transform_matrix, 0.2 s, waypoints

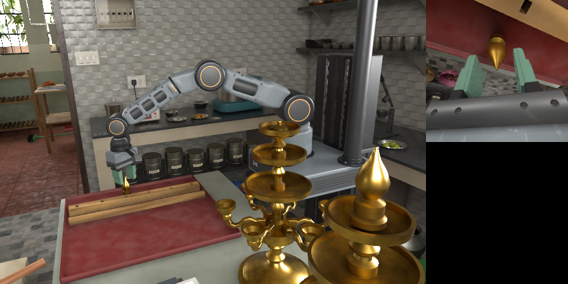R 636 -149 73, 0 0 -100, 85 53 0, 44. Base. Camera 727 946 528, -34 -89 -31, -93 37 -3
matrix: -0.533 0.846 -0.001 0.636 0.846 0.533 -0.004 -0.149 -0.003 -0.003 -1.000 0.073; gripper: 0.044
base: 0.000 0.000 0.000

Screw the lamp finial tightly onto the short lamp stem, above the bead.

matrix: -0.533 0.846 0.003 0.636 0.846 0.533 -0.004 -0.149 -0.005 0.000 -1.000 0.047
